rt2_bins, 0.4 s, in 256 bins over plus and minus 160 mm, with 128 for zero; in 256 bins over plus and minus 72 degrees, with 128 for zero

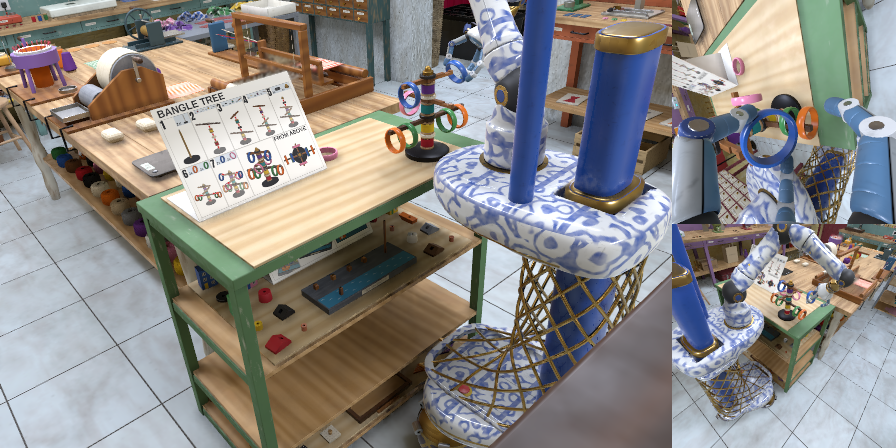R 428 -249 1067, 29 57 -77, -65 -47 -59, 86, tips 0 -43 146, 51 29 147, -43 30 146. Base. Camera -625 1105 1560, 67 -53 -51, -65 -75 -7

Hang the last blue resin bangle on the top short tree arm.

0 105 139 128 144 134 125 126 128 128 128 128 128 128 128 128 128 128 128 128
